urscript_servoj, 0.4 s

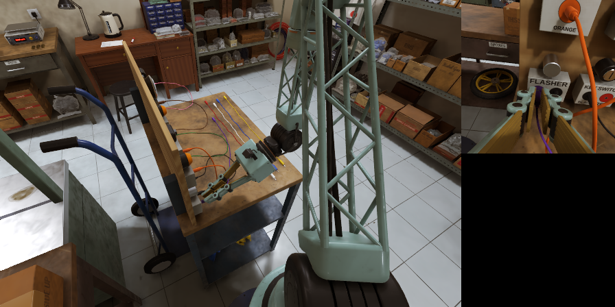R joints 30 50 140 67 56 -11, 460 47 924, 2 87 -50, 100 -3 -1, 10. Torso joints 155. Camera 51 173 1585, 61 -31 -73, -46 -89 0
servoj([0.5281, 0.8763, 2.4449, 1.1718, 0.9691, -0.1838])
rq_move(240)
set_torso([0.155])

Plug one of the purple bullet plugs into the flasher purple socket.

servoj([0.5182, 0.8799, 2.4512, 1.1902, 0.9722, -0.1986])
rq_move(255)
